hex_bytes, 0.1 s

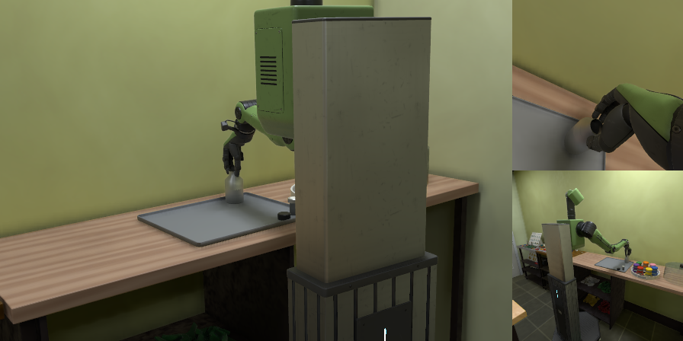R -83 391 1864, 0 100 0, -42 0 91, 32, tips 15 24 125, 24 71 126, 6 71 125, -10 40 66. Base. Camera 496, -1 21 98, 100 3 0

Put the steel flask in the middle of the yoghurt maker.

800800800800800800C2480181A8008007E38008007E7800800800800800800800
